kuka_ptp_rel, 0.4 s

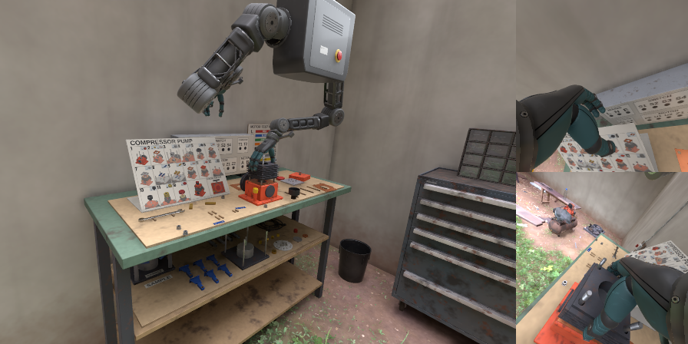R joints 7 30 -76 112 26 -48 -16, 149 60 162, -5 2 -100, 3 100 1, 96, tips 16 -9 123, 21 111 120, 4 110 125, -13 110 121. L joints 13 40 -40 139 5 -105 69, 396 179 393, 0 0 -100, -94 -35 0, 58, tips 15 -10 125, 23 -83 125, 6 -83 126, -10 -40 66. Torso joints 700. Base. Camera -636 908 425, 68 -70 -24, -70 -71 6

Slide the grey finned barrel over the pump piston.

R: PTP_REL {A1 -0.02, A2 -0.66, A3 -0.44, A4 -3.34, A5 0.48, A6 2.59, A7 -1.16}
R: GRIP(90.1)
L: GRIP(58.4)
